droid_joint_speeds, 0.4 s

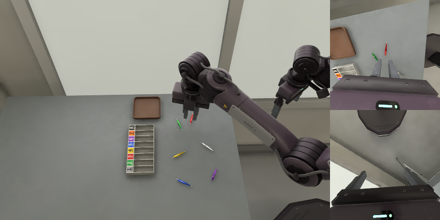R joints 11 -5 -32 96 4 -109 29, 443 -2 24, 0 0 -100, 0 100 0, 110. L joints 34 4 5 71 1 -105 118, 608 284 54, 0 0 -100, -82 -58 0, 19. Torso joints 745. Camera 199 722 827, 48 -39 -78, -64 -77 -1

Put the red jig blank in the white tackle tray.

[0.00, 0.00, 0.00, 0.00, 0.00, 0.00, 0.00, 0.00, -0.02, 0.00, 0.00, -0.03, 0.01, 0.05, 0.00, 0.83, 0.000]
